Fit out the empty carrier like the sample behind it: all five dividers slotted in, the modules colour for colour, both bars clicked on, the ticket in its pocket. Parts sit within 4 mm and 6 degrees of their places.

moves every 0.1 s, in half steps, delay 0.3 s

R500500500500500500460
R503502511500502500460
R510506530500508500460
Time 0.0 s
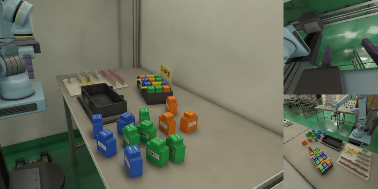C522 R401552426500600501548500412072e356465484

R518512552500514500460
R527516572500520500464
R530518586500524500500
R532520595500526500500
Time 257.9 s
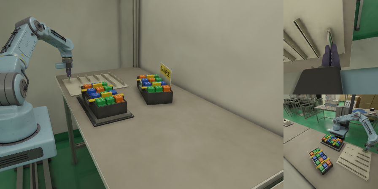C522 R377602576499600500412499452002e366520502

hold
R500482500
R500460500
R500438500
R501424499
R504410493
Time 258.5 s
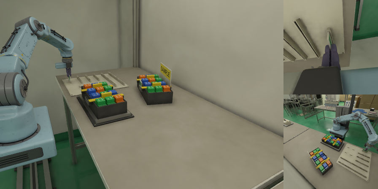C522 R377599576499600500412499452001e366518501

R509404483
R524424456
R541454428
R550478411
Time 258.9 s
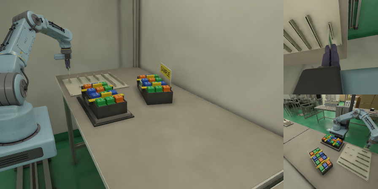C522 R378581575499600500412499452001e367509496

R551496407
R552502408
R557500404
R552500405
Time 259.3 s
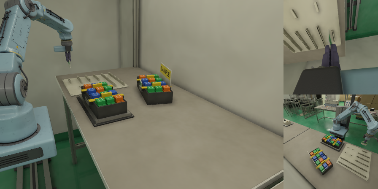C522 R387572559499600500413499452001e369492483

R552502405
R552500405
R552500408
R552500405
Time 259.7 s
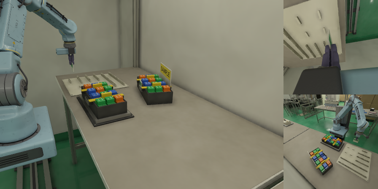C522 R399573538499600500412499452001e374480470

R552500405
R554500404
R555500405
R552500408
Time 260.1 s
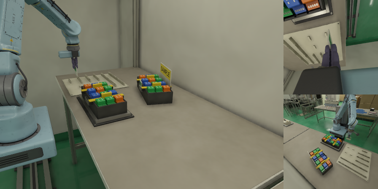C522 R411573517499600500412499452001e380472458

R551500407
R552500405
R551504410
R543520424
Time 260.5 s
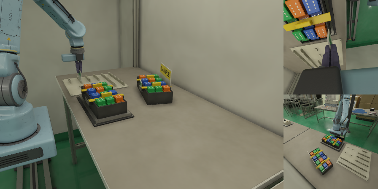C522 R423573496499600500412499452001e386467446

R534536441
R520540466
R507536487
R501522499
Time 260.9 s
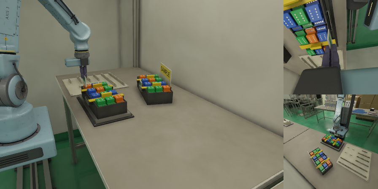C522 R433576478499600500412499452001e392466441

R500510500
R500504500
hold
hold
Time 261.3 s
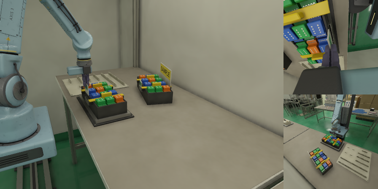C522 R435582475499600500412499452001e394467445

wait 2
R500502500
R500506500
R499510499
R499512499
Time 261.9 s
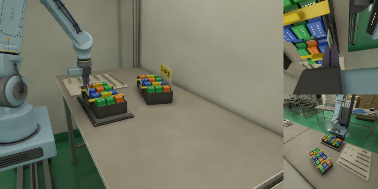C522 R435583475499600500412499452001e394467446

R500510500
R500510500
R500510500
R500510500
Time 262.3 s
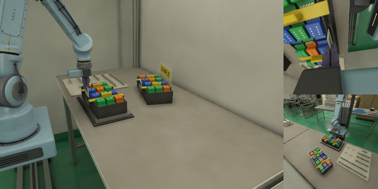C522 R435585475499600500412499452001e395468448

R499510499
R499510499
R500510500
R500510500
